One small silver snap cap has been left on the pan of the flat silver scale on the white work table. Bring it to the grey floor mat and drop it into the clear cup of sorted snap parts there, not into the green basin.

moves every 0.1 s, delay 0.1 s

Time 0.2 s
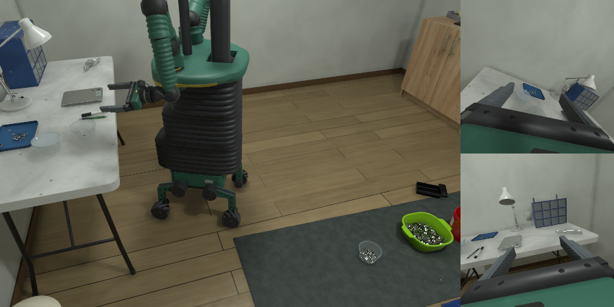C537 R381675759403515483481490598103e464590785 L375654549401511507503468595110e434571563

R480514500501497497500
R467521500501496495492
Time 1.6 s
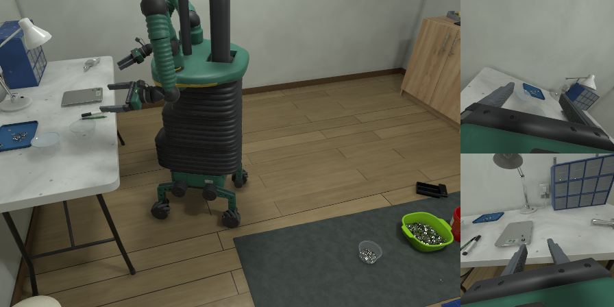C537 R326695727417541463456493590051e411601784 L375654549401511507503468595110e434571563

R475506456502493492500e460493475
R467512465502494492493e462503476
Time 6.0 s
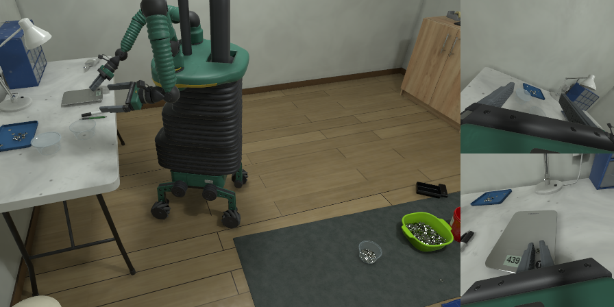C537 R294716697437560452439500579014e381619762 L375654549401511507503467594110e434571563

R501492501
R501482500
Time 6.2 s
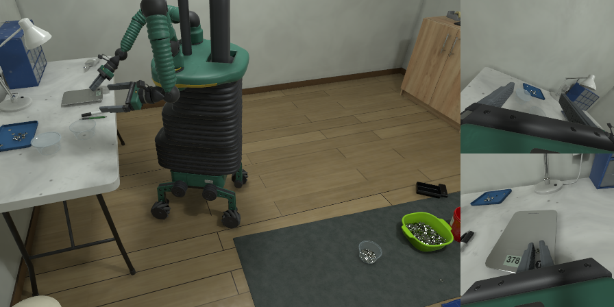C537 R294716697437561452439500579014e381618762 L375654549401511507503467594110e434571563

R501472500
R501466501
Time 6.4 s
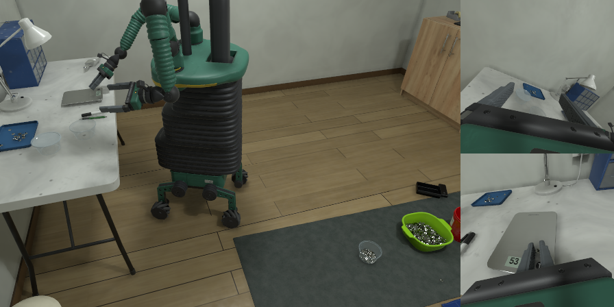C537 R294712697437561452439500580014e381613762 L375654549401511507503467595110e434571563

R501464501
R501469500
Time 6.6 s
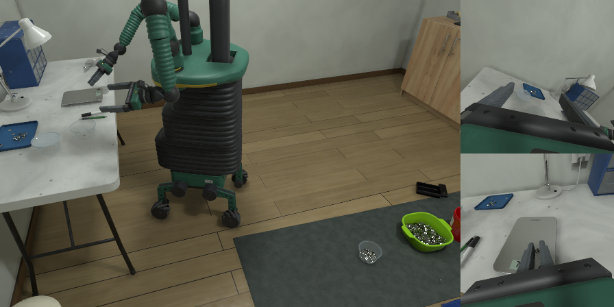C537 R294705697437561452439500580014e383606762 L375654549401511507503467594110e434571563

R501477500
R501487500
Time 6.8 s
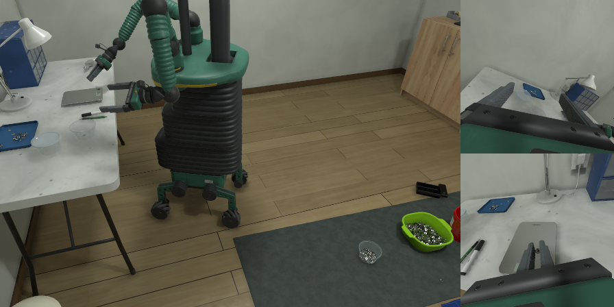C537 R294699697437561452439500580014e384602762 L375654549401511507503467594110e434571563

R501494500
hold
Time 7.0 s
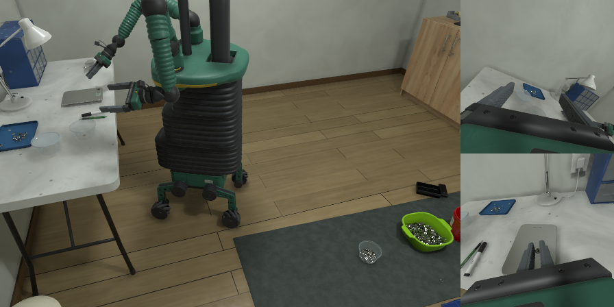C537 R294697697437561452439500580014e384602762 L375654549401511507503467594110e434571563

hold
hold
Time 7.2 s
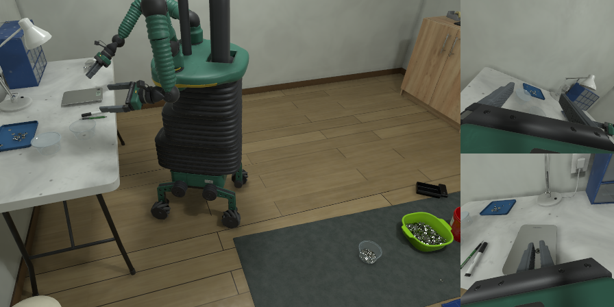C537 R294697697437561452439500580014e384602762 L375654549401511507503467594110e434571563

B498499502
B493497509
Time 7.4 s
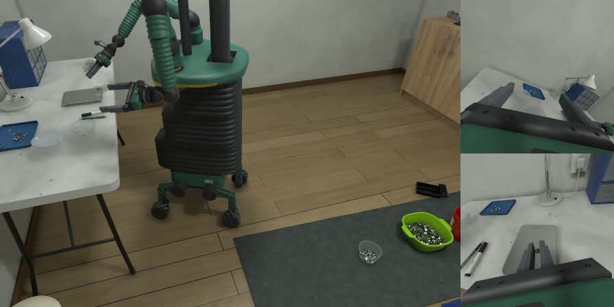C537 R294697696437561451439500579014e384602762 L375654548401511507503467595110e434571563

B487494519
B480490528
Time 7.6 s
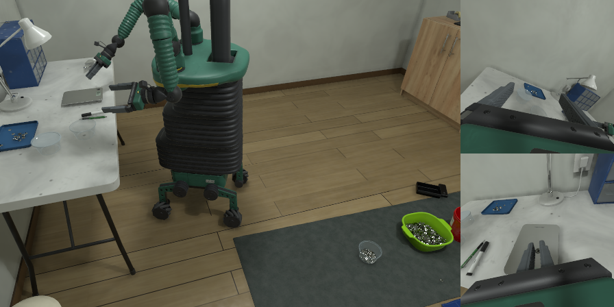C537 R296697693439561450437500578014e385602761 L381655547401511504500467595110e440571563

B473486537
B466482546
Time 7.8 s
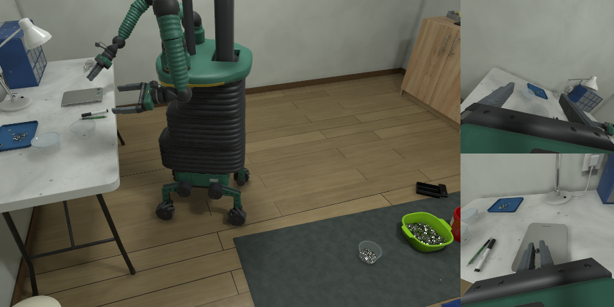C537 R301697686441561446433500574014e386602759 L394655545401511499495467594110e452571565

B461479554
B456477561
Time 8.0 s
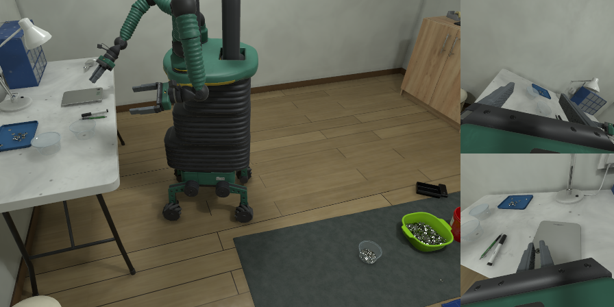C537 R309697677446561442427500568014e388602757 L413654544401511491487467594110e469571569

B452474567
B449472572
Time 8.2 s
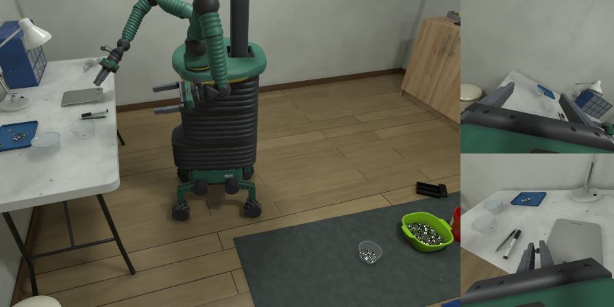C537 R320697666452561437420500560014e390602754 L437654545403511481478467592110e491571575

B446470576
B444469578
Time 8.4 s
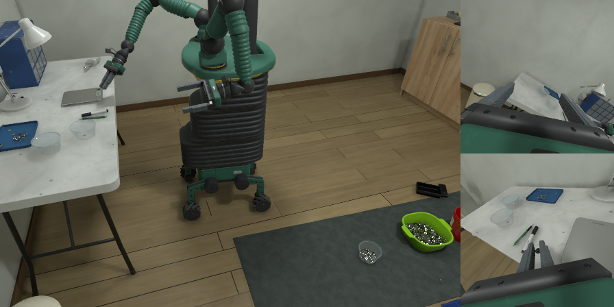C537 R334697655460561431414500551014e393602751 L464654549405511469467467589110e514571584

B444469579
B444469580
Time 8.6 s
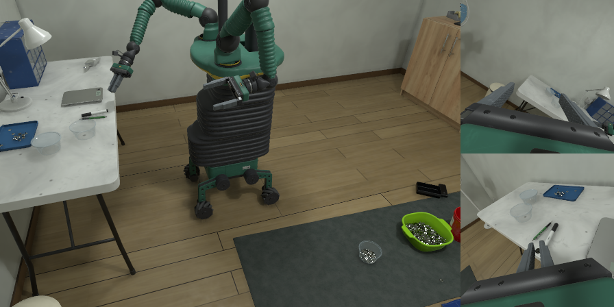C537 R350696646468561427408500540014e397602748 L492654556410511458457467584110e537571598

B445469578
B447470575
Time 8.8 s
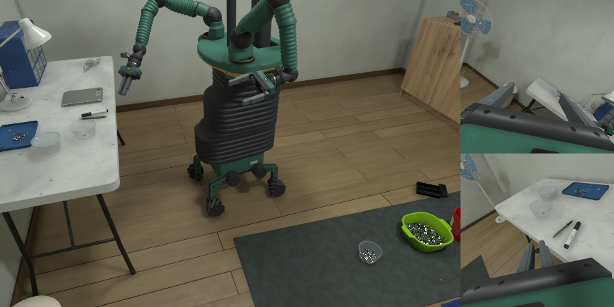C537 R366697639477561424404500528014e400602745 L519654567416511448447467578110e558571613

B449472572
B453475567
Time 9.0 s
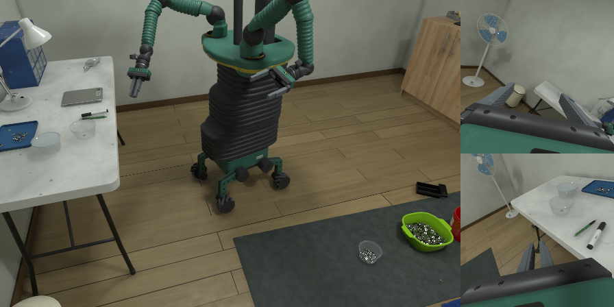C537 R382697634486561422402500518014e404602743 L542654579422511438439467572110e575571630

B457477560
B462480553
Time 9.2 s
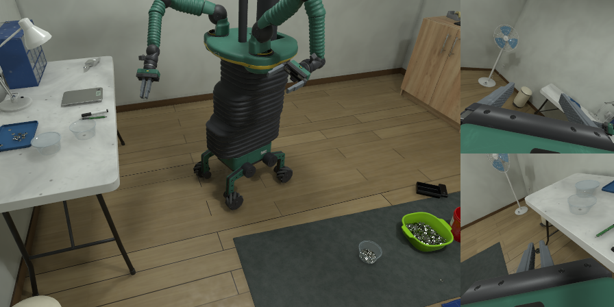C537 R396696631494560421400500508014e407602742 L560654592428511431432467566110e589571645

B467483546
B473486537
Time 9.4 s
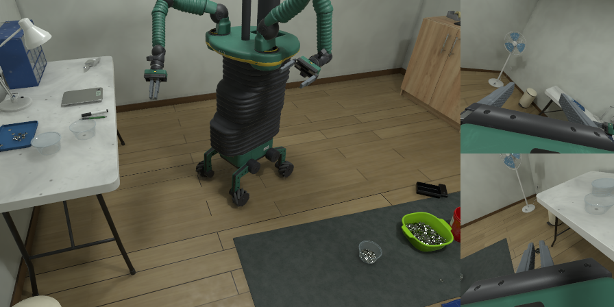C537 R406696630499560420400500501014e410602741 L573654603433511426427468561110e598571658

B480490527
B487494518
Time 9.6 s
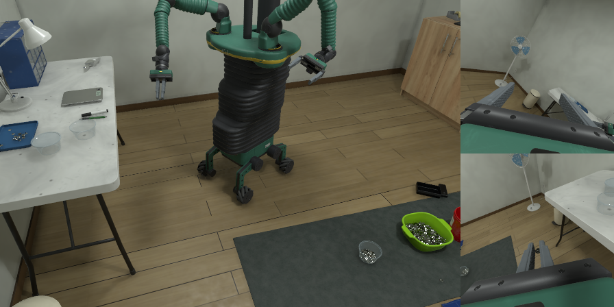C537 R413696630503560420400500496014e412602740 L581654610437511423425468557110e603571666

B494497509
B499502505
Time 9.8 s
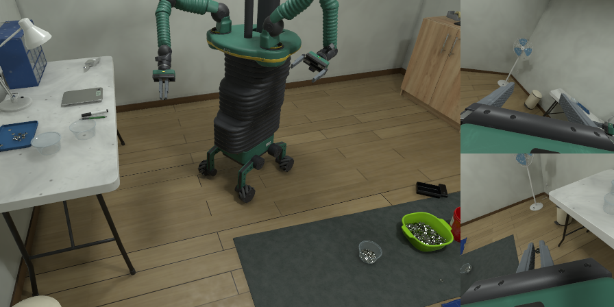C537 R415696629504560420400500495014e413602740 L583654613438511422424468556110e605571669

B501508508
B501514516
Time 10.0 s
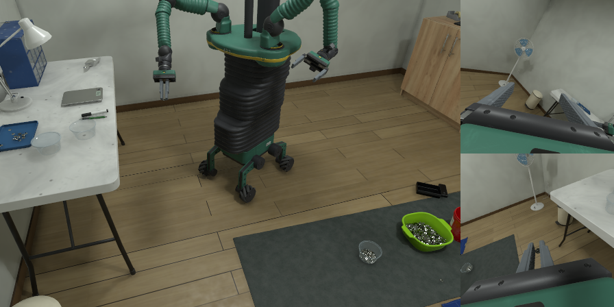C537 R417697627505560420400501494014e414602738 L585654612439511421423468555110e607571669

B501520525
B500527532
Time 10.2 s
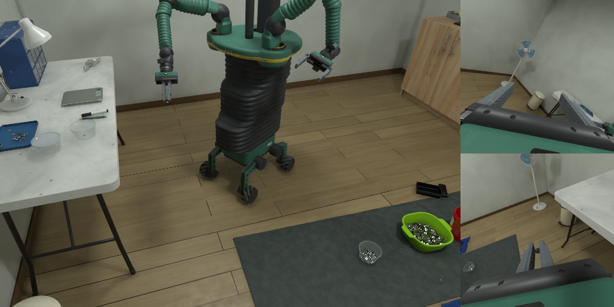C537 R424697620509560421401501490014e417602731 L593654611442511419421468552110e612571668

B500533539
B500538547
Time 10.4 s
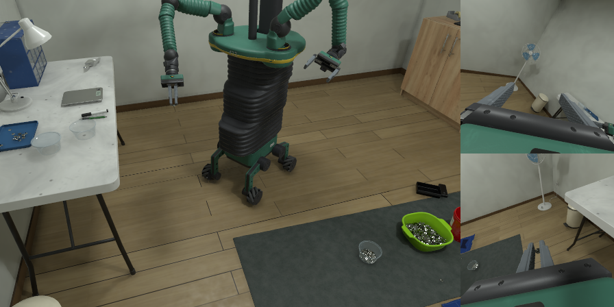C537 R437697609513560421401501484014e423602719 L606654611447511416418468547110e622572669

B500543553
B499548559
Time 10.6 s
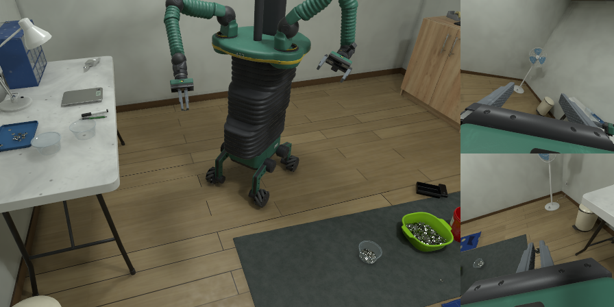C537 R455697595519560423403500476014e432602704 L623654610454511412415468541110e635572670

B498552565
B498555569
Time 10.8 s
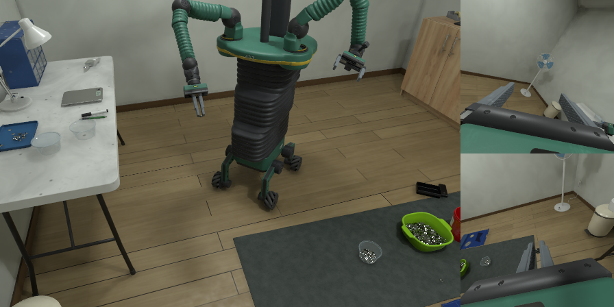C537 R479697581527560425406501466014e445602687 L644654613463511408411468532110e650571673

B498559573
B498562576
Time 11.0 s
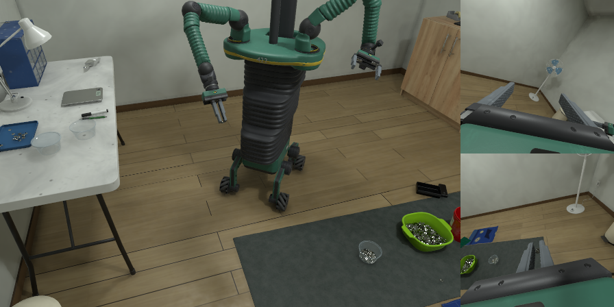C537 R507697568535560429410500456014e461602669 L668654618473511404408468522110e666571678

B498563578
B497565580
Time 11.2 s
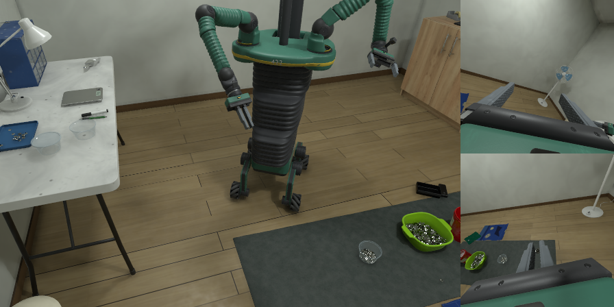C537 R538697557544561433416500446014e481602652 L692654626485511402406468511110e683571686

B497566582
B497566582
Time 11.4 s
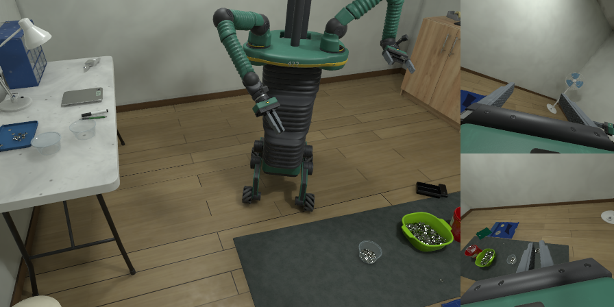C537 R573697550552561439424500435014e504602637 L717654638498511401405468499110e700571696

B497565581
R499498502499500500500 B497564580
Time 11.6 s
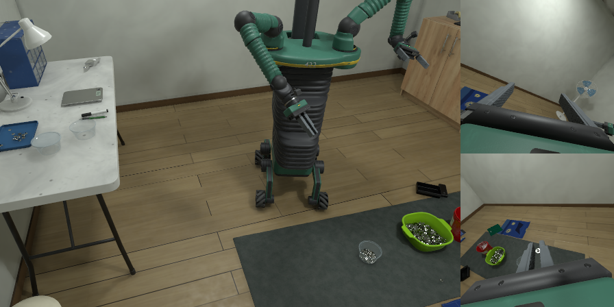C537 R608697547559561446432500426014e528602625 L740654653510511401406467487110e716571709

B498562578
B498560574
